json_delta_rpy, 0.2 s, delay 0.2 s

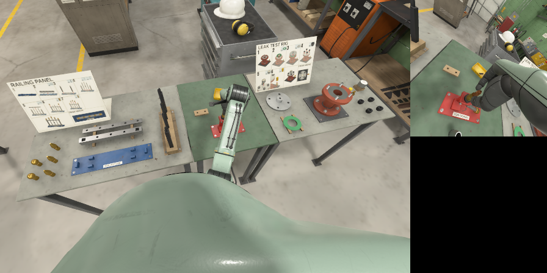R 660 -261 1060, -1 -1 -100, 98 -19 -1, 9, tips 20 36 149, 21 76 150, 8 53 90, -13 48 79. Base. Camera 96 -17 1791, 50 -13 -86, -24 -97 0

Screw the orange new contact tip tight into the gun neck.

{"arm": {"position": {"x": -0.3, "y": 0.4, "z": 0.1}, "rotation": {"roll": 0.4, "pitch": 0.1, "yaw": 16.1}}}
